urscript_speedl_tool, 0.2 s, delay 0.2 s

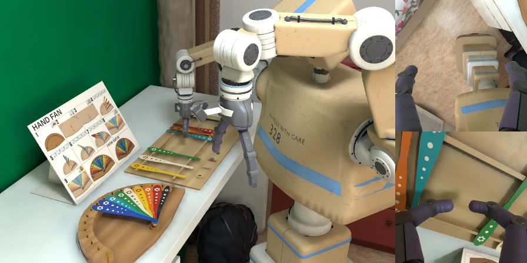R -48 897 1709, 0 100 0, -3 0 -100, 19, tips 0 -18 130, 0 18 131. L 71 510 852, 0 100 0, -44 0 90, 126, tips 0 75 146, 0 -74 147. Base. Camera 1678, 0 46 89, 100 0 0

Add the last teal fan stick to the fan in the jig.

speedl(in_tool([0.009, -0.095, 0.015, 0.00, 0.00, 0.53]), a=5) # right
rq_move(215) # right
set_thumb([0.000, 0.000, 0.000]) # right
set_index([0.000, 0.000, 0.000]) # right
speedl(in_tool([0.000, 0.000, 0.000, 0.00, 0.00, 0.00]), a=5) # left
rq_move(0) # left
set_thumb([0.000, 0.000, 0.000]) # left
set_index([0.000, 0.000, 0.000]) # left
set_base([0.000, 0.000, 0.00])
